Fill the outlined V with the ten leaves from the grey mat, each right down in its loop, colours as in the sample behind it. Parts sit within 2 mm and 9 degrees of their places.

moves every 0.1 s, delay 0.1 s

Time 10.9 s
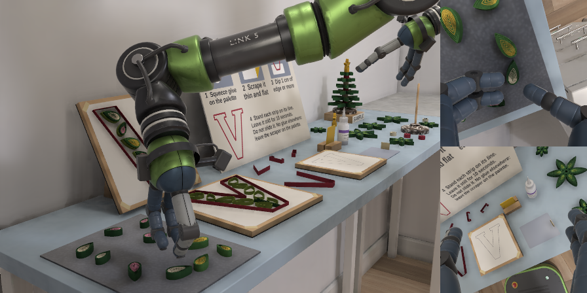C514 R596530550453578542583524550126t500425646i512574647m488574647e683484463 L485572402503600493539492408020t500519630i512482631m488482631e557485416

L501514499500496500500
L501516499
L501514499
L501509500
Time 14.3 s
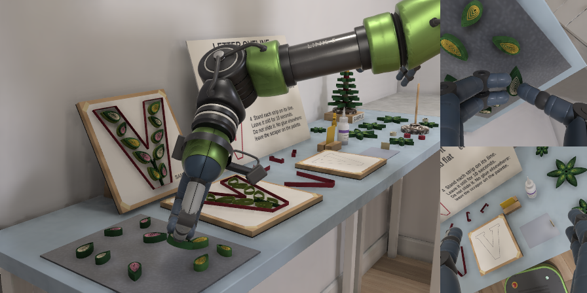C514 R597530551453578542583524550126t500425646i512574647m488574647e683484463 L486568408464592487497485401007t500513630i512489631m488488631e586490414

L503491515496521510500
L502492517496522509500
L502492517495521508500
L502493519495522508500
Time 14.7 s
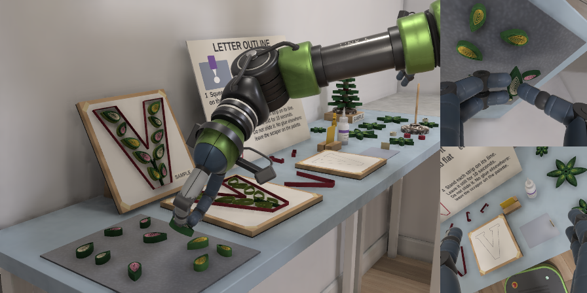C514 R597530551452578542583524550126t500425646i512574647m488574647e683484463 L486565413452588493474479406007t500513630i512489631m488488631e595490411

L503493519495522507500
L503494520496522507500
L502494520496522506500
L502495521496522506500
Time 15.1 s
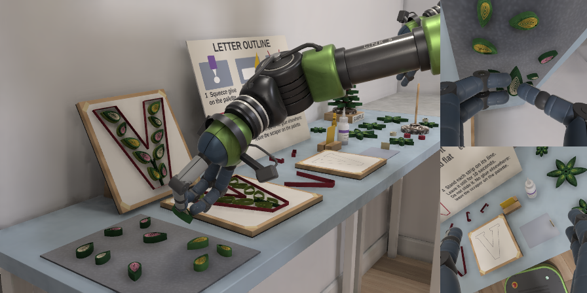C514 R597530551452578542583524550126t500425646i512574647m488574647e683484463 L487563420445583502453471417007t500513630i512489631m488488631e601489409

L502495523495523505500
L503496524495523505500
L502496524495523504500
L502496524495522504500
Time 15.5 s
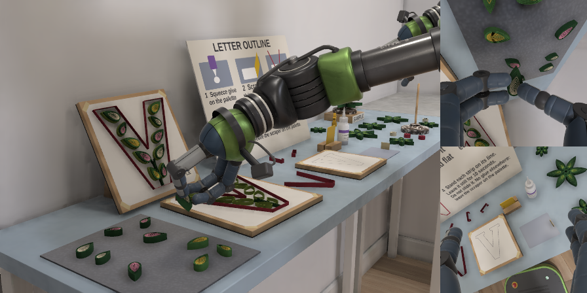C514 R597530551452578542583524550126t500425646i512574647m488574647e683484463 L487562429442581512435463434007t500513630i512489631m488488631e605488407

L502497524495522503500
L502497525495522503500
L501498525494523503500
L501499525494523503500
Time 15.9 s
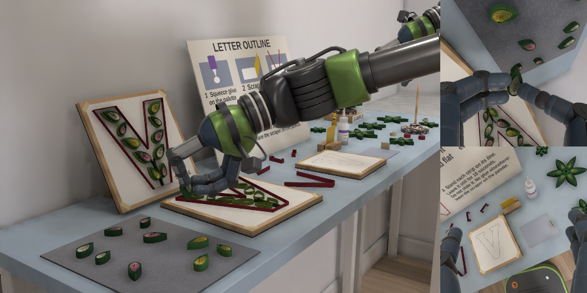C514 R597530551452578542583524550126t500425646i512574647m488574647e683484463 L487561438444580522421456456007t500513630i512489631m488488631e606488406

L501499525494523502500
L501500525494522502500
L501500524494522502500
L502501524494522501500
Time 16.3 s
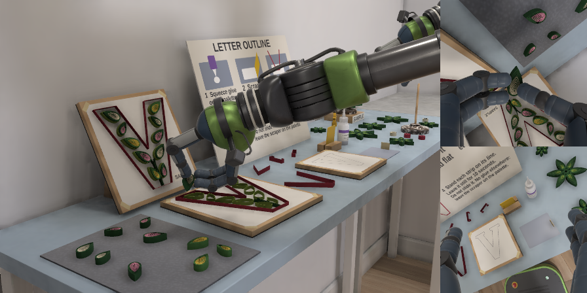C514 R597530551452578542583524550126t500425646i512574647m488574647e683484463 L488561447449580530414452482007t500513630i512489631m488488631e605488407

L502501523494522501500
L501501523493522501500
L500502522493523500500
L500503521493523500500
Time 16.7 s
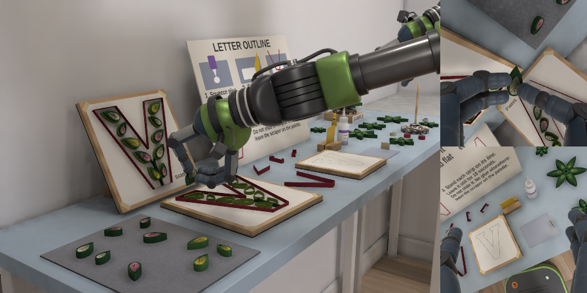C514 R597530551452578542583524550126t500425646i512574647m488574647e683484463 L488562455456583535414450509007t500513630i512489631m488488631e602489408

L501504519493522499500
L501504519492522499500
L500504518492522498500
L500504516492522498500
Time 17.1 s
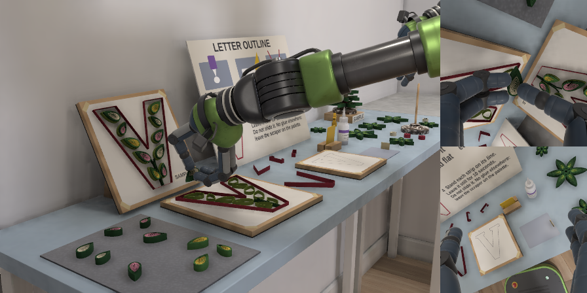C514 R597530551452578542583524550126t500425646i512574647m488574647e683484463 L488563462467587537419454536007t500513630i512489631m488488631e597489410

L500505514492521497500
L500505513492521497500
L500506511491521496500
L500505510491521496500
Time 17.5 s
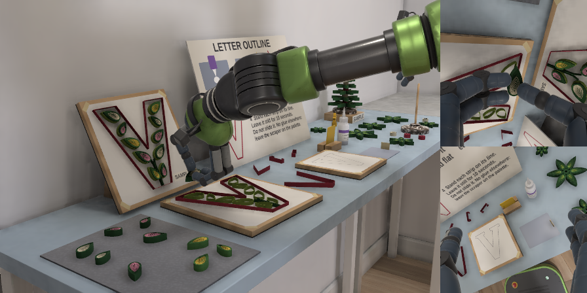C514 R597530551452578542583524550126t500425646i512574647m488574647e683484463 L489566467479591535430461560007t500513630i512489631m488488631e589490413

L500505508490521495500
L500506507490521495500
L500506505489520494500
L500506504489520494500
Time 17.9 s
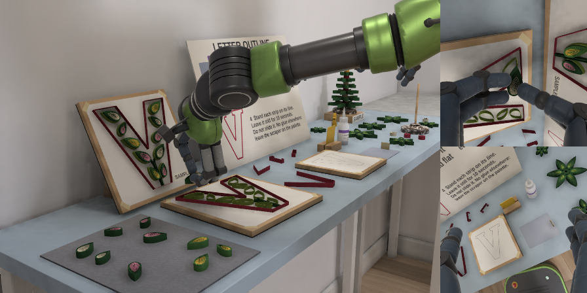C514 R597530551452578542583524550126t500425646i512574647m488574647e683484463 L489568469493596527445473579007t500513630i512489631m488488631e580490416

L500505503489519494500
L499504502490517494500
L499503501492513495500
L500502501495508496500
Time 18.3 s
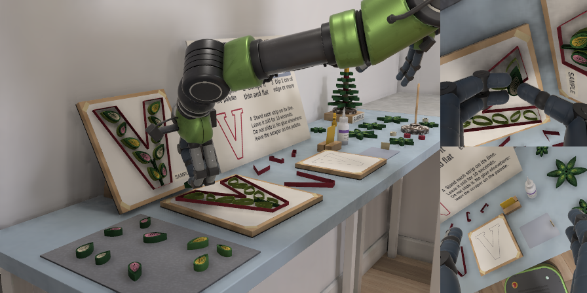C514 R596530551453578542583524550126t500425646i512574647m488574647e683484463 L488570470504599516461487591007t500513630i512489631m488488631e570489419

hold
L501499500
hold
hold
L502505500501499501500t500496497i500501499m500502499
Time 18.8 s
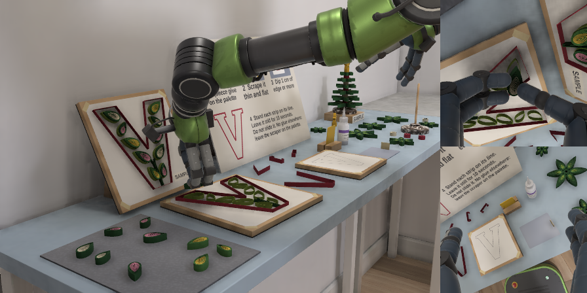C514 R597530551452578542583524550126t500425646i512574647m488574647e683484463 L489570470506599513464490593007t500513630i512489631m488488631e569488420

L503510501502498502500
L503511500502498502500
L502508500
L500505499
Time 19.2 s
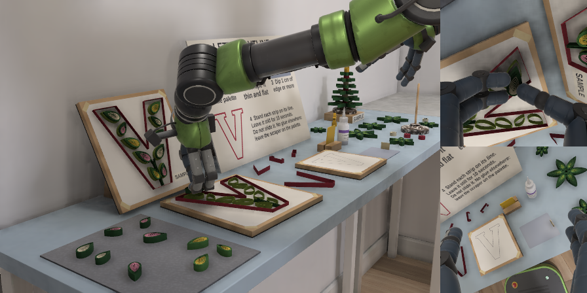C514 R596530551453578542583524550126t500425646i512574647m488574647e683484463 L489573470504599515463487592007t500512629i512488631m488487631e569488420

L498504499500500501500
L499503499499500504500
L501503500498500507500
L503502500498500507500
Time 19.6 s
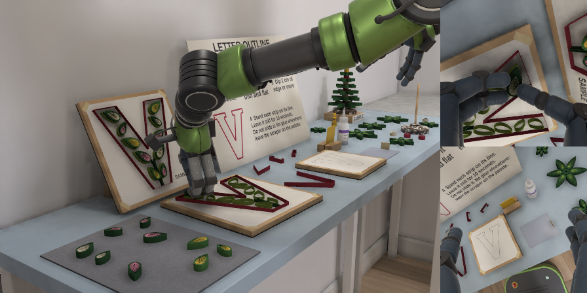C514 R597530551452578542583524550126t500425646i512574647m488574647e683484463 L488575470502599515463487592007t500512629i512488631m488487631e570488420

hold
hold
hold
hold
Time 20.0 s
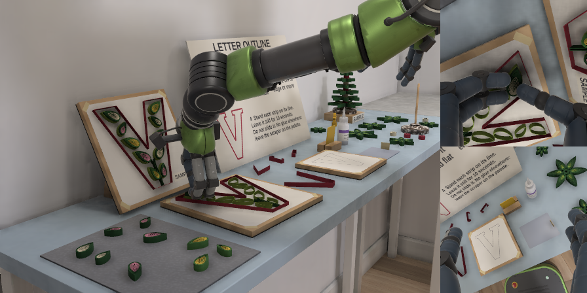C514 R597530551452578542583524550126t500425646i512574647m488574647e683484463 L489575470497599513464486592007t500512629i512488631m488487631e572489419

L501501499499500503500
L502501499498500505500t500498499
L502501500t500499500i500501500m500501500
Lt500501500i500499500m500499500
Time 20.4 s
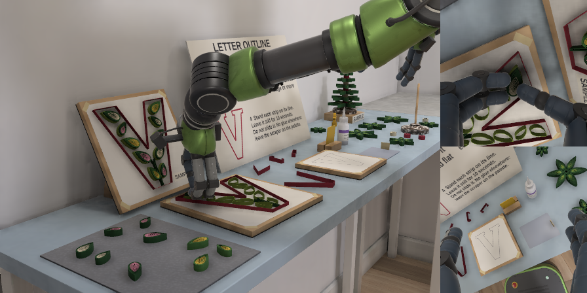C514 R596530551453578542583524550126t500425646i512574647m488574647e683484463 L489576470494599512464486592007t500512629i512488631m488488631e573489419

L501498500500500501500t500502499i500497500m500497500
L501494499501500502500t500503500i500496500m500496500
L500485496503500508500i500497500
L500476491506500515500t500504501i500496500m500496500
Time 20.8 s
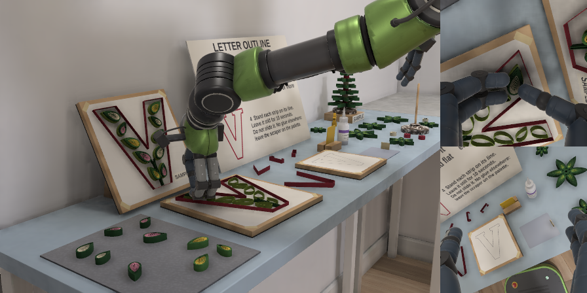C514 R596530551452578542583524550126t500425646i512574647m488574647e683484463 L489575470491599512464486592012t500515629i512486631m488485631e575489418

L498472483507500521500t500505501i500496500
L496473476507501523500t500504500
L492478469505502524500m500499499
L489482463502502523500
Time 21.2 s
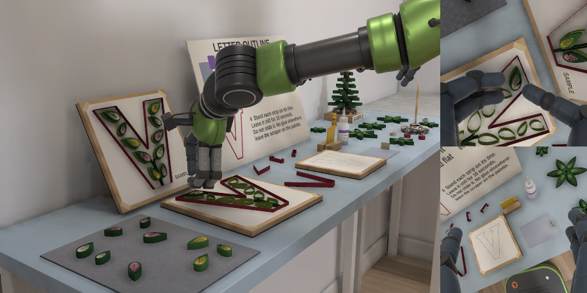C514 R597530551452578542583524550126t500425646i512574647m488574647e683484463 L487566464469593520470471591020t500519630i512482631m488482631e589490413

L486487458495503518500
L484491456489504511500
L482496454487505499500
L481501454489504488500
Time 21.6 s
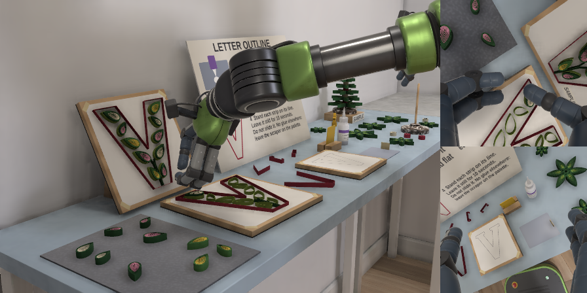C514 R597530551452578542583524550126t500425646i512574647m488574647e683484463 L482562450453587516480471594021t500520629i512481631m488482630e592490413

L481506454492503479500
L483511458494502476500
L486514465496502475500
L489517473497502475500
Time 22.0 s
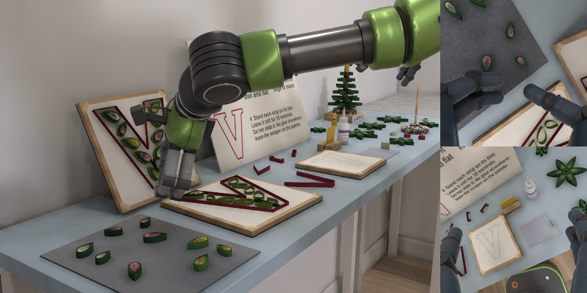C514 R597530551452578541583524550126t500425646i512574647m488574647e683484463 L476565435473596510479484597021t500520629i512481631m488482630e575489414

L493517482498502479500
L496516489498501484500
L500510495
hold
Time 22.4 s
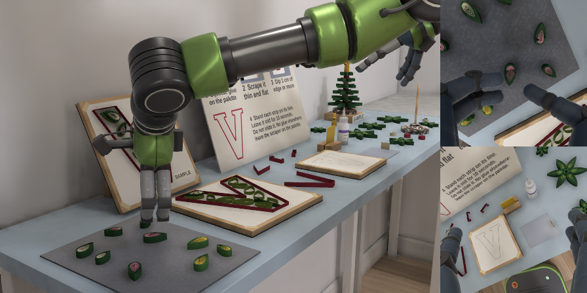C514 R596530550453578542583524550126t500425646i512574647m488574647e683484463 L474571429497600508478492597021t500520629i512481631m488482630e560486412

L502500500500500499500
hold
L501499500
L500501500
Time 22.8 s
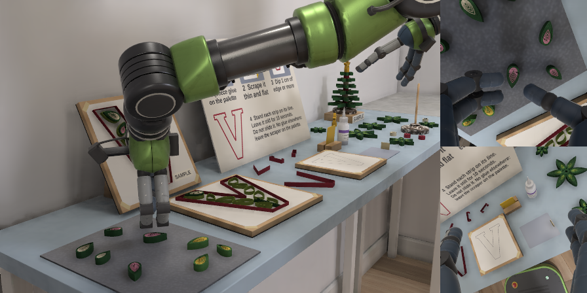C514 R597530550452578542583524550126t500425646i512574647m488574647e683484463 L474571429499600508478492597021t500520629i512481631m488482630e559486412

L500508500
L500515500500499500500
L500517500
L500515500
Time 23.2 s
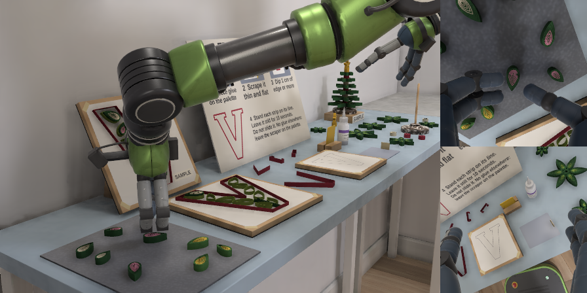C514 R596530551453578542583524550126t500425646i512574647m488574647e683484463 L474575429499600507478492597021t500520629i512481631m488482630e557485412

L501510500
L501505500
hold
hold
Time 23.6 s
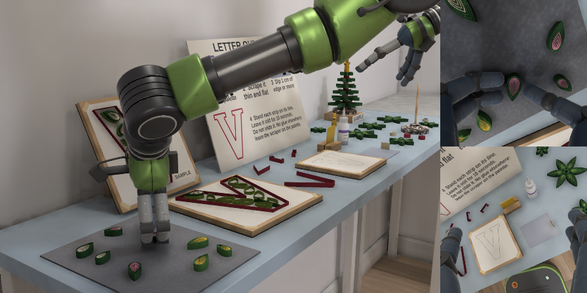C514 R596530551453578542583524550126t500425646i512574647m488574647e683484463 L474579429499600508477492597021t500520629i512481631m488482630e555485412

L501500500
Lt500495500i500505500m500505500
hold
Lt500495500i500505500
Lt500495500i500505499m500505500
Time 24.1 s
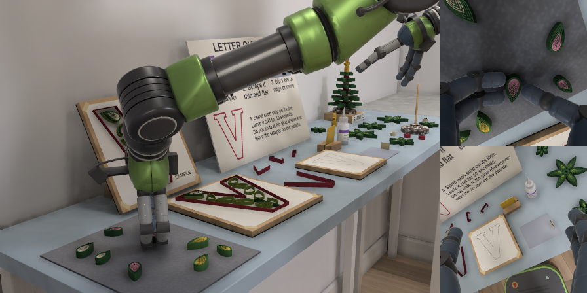C514 R596530551453578542583524550126t500425646i512574647m488574647e683484463 L473579429499600507477492597013t500516629i512485631m488486630e555485412

Lt500495500i500505499m500505500
Lt500500501i500505500m500502500
Lt500499499i500501499m500501499
Li500501499
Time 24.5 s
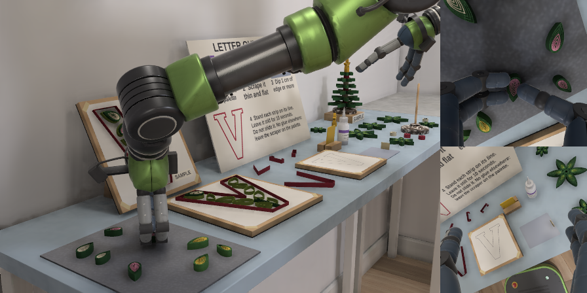C514 R597530551452578542583524550126t500425646i512574647m488574647e683484463 L473578429499600508477492597007t500513630i512488631m488488631e555485412

Lt500497499i500502499m500502499
hold
hold
L502498500i500503498m500503499
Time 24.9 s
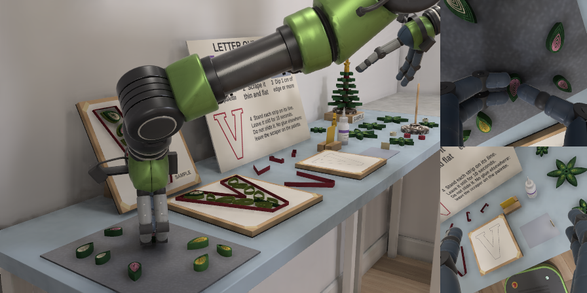C514 R596530551453578542583524550126t500425646i512574647m488574647e683484463 L473579429499600508477492597007t500512629i512488631m488488631e555485412

L502495500501500502500
L503487501503497507500
L505480503506494513500
L511476507508491517500
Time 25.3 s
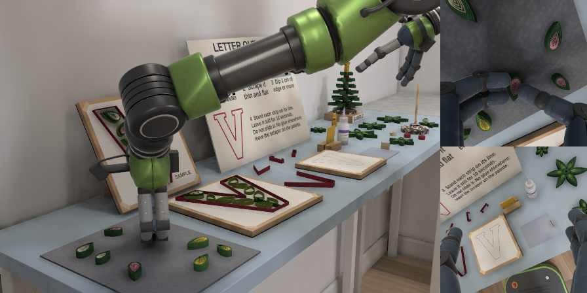C514 R596530551453578542583524550126t500425646i512574647m488574647e683484463 L474576429494599509476490597007t500513630i512488630m488488631e561487412

L515475511510489518500
L518477516510488518500
L520480521510487517500
L523483525510486515500
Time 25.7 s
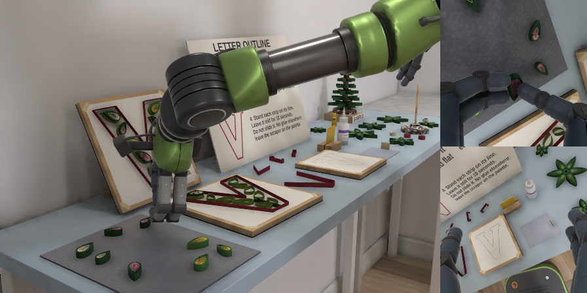C514 R597530550453578542583524550126t500425646i512574647m488574647e683484463 L478568434473595518468474591007t500513630i512488630m488489631e582490413

L526485528510484514500
L528487531510483512500
L530488534509481510500t500497498i500502500
L532491536509480506500
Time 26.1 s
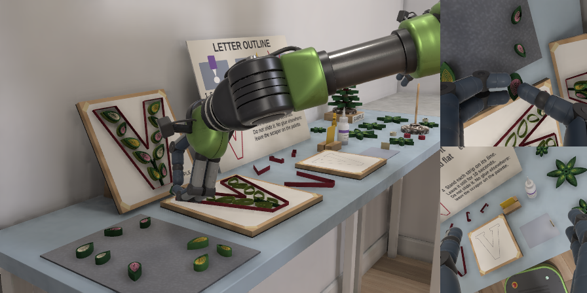C514 R597530551453578542583524550126t500425646i512574647m488574647e683484463 L486563444455587521457458580007t500513630i512489630m488489631e600489413

L532493536508480503500
L529497531507483500500
L524499525505485498500
L518498522505487498500
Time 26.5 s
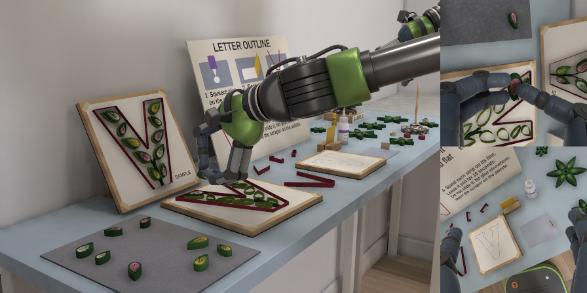C514 R597530551452578542583524550126t500425646i512574647m488574647e683484463 L496561455448583517442450565007t500512630i512488631m488489631e608487404

L518498523504487497500
L521500528503485493500
L525504531502484489500
L526507532500483486500
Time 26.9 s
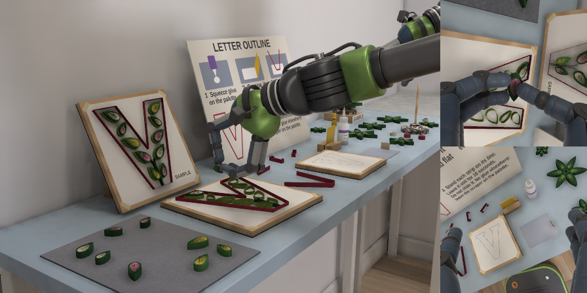C514 R597530551452578542583524550126t500425646i512574647m488574647e683484463 L502561464449585513430451552007t500512630i512488631m488489631e604487399

L525510530499484485500
L521512526498484483500
L517513521498485482500
L512513516496486482500
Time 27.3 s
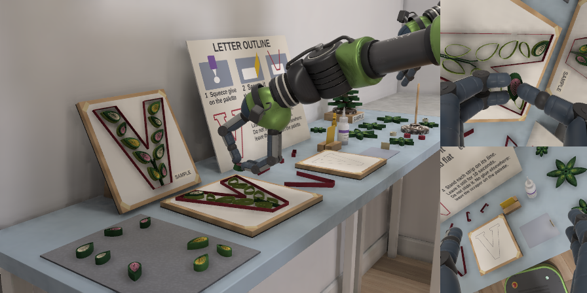C514 R597530551452578542583524550126t500425646i512574647m488574647e683484463 L510565474464593503414465537007t500512630i512488631m488489631e595489403

L508513511496487483500
L504512507495489485500
L502510504496492488500
hold
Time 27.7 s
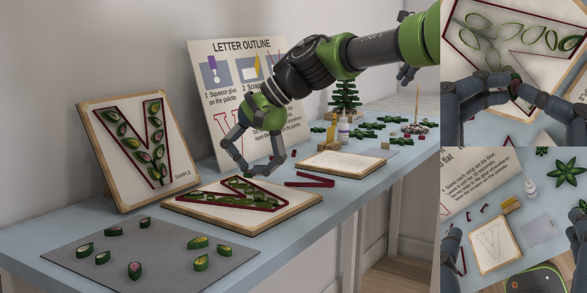C514 R597530551452578542583524550126t500425646i512574647m488574647e683484463 L513570477483598495404485524007t500512630i512488631m488489631e588490411

L501502500499498496500
hold
hold
hold
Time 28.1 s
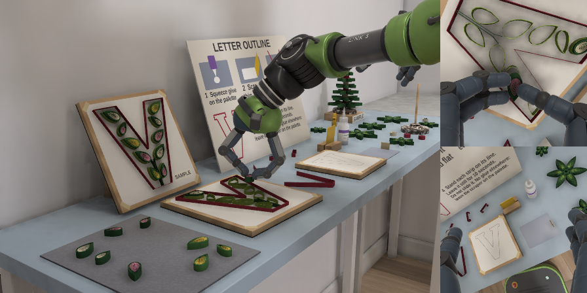C514 R597530551452578541583524550126t500425646i512574647m488574647e683484463 L514571478488599493403490522007t500513630i512488631m488489631e587490413

L500504498501501501500
L500509496501502501500
L501511496
L501509498
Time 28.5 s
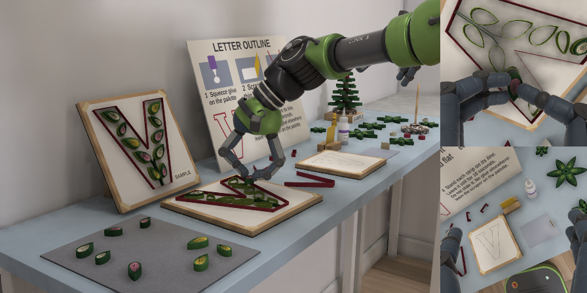C514 R597530551452578541583524550126t500425646i512574647m488574647e683484463 L514572477487599493403489523007t500513630i512488631m488489631e587490412

L501506501
L501504502501500500500
L501503500504500500500
L500502499508500499500
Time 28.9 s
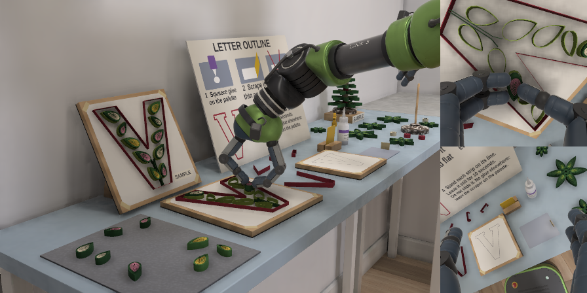C514 R597530551452578541583524550126t500425646i512574647m488574647e683484463 L514575477487599494403489523007t500513630i512488631m488489631e587490413

hold
L501500498
hold
L500500499501500500500
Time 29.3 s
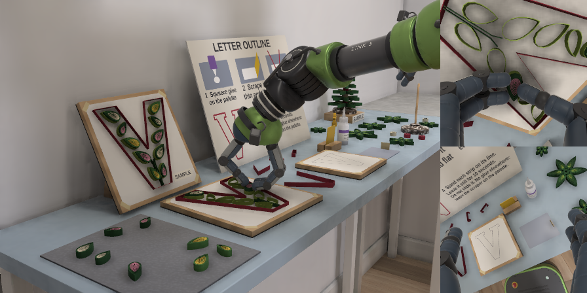C514 R597530551452578542583524550126t500425646i512574647m488574647e683484463 L514575477488599501403488522007t500513630i512488631m488489631e588490411

hold
hold
L501500499503500500500
L501501498505500499500i500501499m500501499
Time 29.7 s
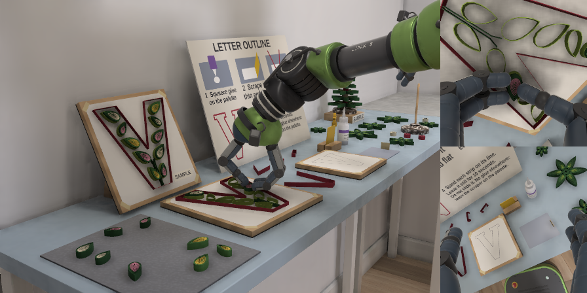C514 R597530551452578541583524550126t500425646i512574647m488574647e683484463 L514576477488599501403488522007t500513630i512488631m488489631e589490411

Lt500499500i500501500m500501500
Lt500501500i500499500m500499500
L501498500t500503500i500498500m500498500
L500495499501500501500t500504500i500496500m500496500
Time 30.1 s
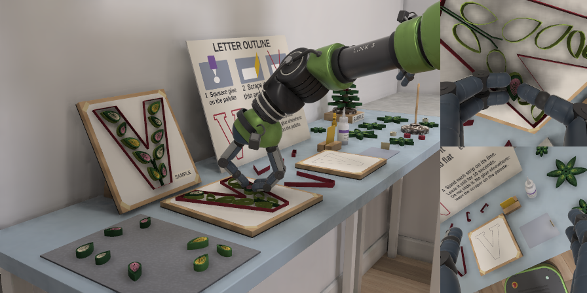C514 R597530551452578542583524550126t500425646i512574647m488574647e683484463 L514576477489599506403488522007t500513630i512488631m488488631e590490410

L500488498502500504500t500503500m500497500
L498482494504500508500t500503500i500496500m500496500
L496478490505500511500t500504500i500496500m500496500
L494478485505499513500
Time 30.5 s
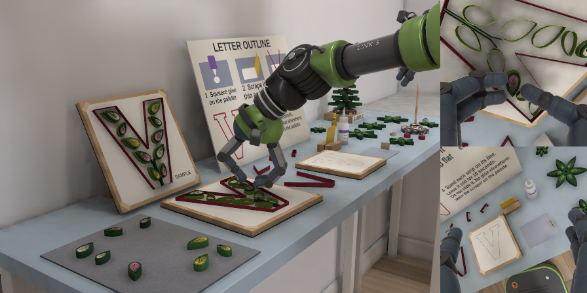C514 R597530551452578541583524550126t500425646i512574647m488574647e683484463 L513572476484598508404482521016t500517630i512484631m488484631e593490406

L490480480505499513500
L487483475505499513500
L484485470505500513500
L483486466504501513500
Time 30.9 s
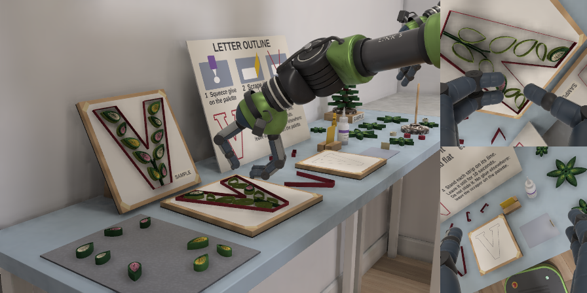C514 R597530551452578542583524550126t500425646i512574647m488574647e683484463 L509565469469594514408467519021t500520630i512481631m488482631e600488400

L482488462503501513500
L482490460503502512500
L483492456501504510500
L483493455500506509500
